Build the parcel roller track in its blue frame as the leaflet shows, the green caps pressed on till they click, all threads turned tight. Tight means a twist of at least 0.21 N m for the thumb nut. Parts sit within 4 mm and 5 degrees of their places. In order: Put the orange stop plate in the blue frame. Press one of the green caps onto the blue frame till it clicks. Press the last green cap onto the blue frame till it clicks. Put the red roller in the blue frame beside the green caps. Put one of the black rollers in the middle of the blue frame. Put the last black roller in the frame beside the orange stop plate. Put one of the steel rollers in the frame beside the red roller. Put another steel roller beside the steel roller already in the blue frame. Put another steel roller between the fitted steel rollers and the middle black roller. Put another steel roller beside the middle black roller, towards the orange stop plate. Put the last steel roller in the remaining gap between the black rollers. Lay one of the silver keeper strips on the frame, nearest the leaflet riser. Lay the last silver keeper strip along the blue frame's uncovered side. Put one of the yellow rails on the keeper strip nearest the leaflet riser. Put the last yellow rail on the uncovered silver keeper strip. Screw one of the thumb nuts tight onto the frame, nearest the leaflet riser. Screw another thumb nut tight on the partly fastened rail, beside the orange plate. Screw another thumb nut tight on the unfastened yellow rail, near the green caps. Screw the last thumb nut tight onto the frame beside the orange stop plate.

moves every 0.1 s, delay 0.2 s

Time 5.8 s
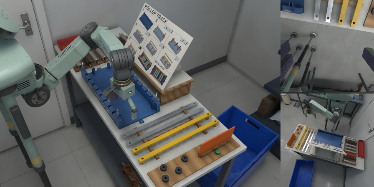C543 R489699451500600500564500423120e454663529

hold
B502497498
B506491492
B512481484
B518472476
B522465471
B523463469
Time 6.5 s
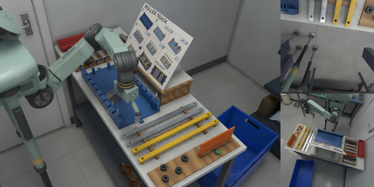C543 R495698445500600500562500421120e459663526

B523462469
B522466471
B519471476
B514479482
B507488490
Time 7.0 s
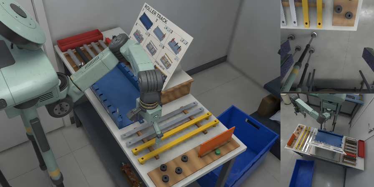C543 R514699421500600500553500415120e488663506

hold
hold
hold
hold
hold
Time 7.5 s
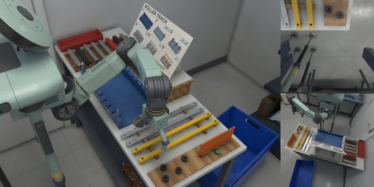C543 R518699415500600500551500414120e496663499

hold
hold
R512505505500500500460
R525510511500500500460
R537515517500500500460
R543518519500500500460
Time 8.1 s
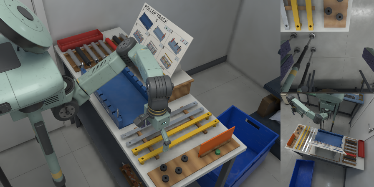C543 R519699416500600500551500414120e496664499

R545519521500500500460
R547520522500500500460
R548519522500500499460
R549520521500500499460
R549520521500500499460
